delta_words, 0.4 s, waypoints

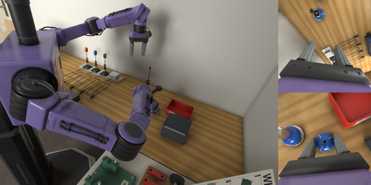R 151 609 721, 43 79 43, 71 0 -70, 53. L 25 344 878, 0 100 0, -94 0 -34, 60. Base. Camera 627, 6 57 82, 99 -11 0

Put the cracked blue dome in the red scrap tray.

R right 24 up 41 away 7 cw 4 close 10 L right 0 tipaway 0 B500500500
